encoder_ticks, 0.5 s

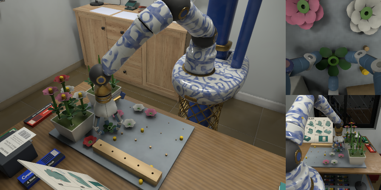R joints 1 52 -29 90 31 46 -94, 542 -185 812, 0 0 -100, 64 77 0, 44, tips 0 -29 147, 25 15 147, -27 16 147. Torso joints 523. Base. Camera 968 263 1426, -67 -44 -60, -54 84 -1
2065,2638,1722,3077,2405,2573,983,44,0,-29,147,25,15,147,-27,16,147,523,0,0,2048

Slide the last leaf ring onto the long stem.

2050,2595,1699,3077,2384,2616,997,29,0,-26,146,22,12,146,-24,14,146,522,0,0,2048
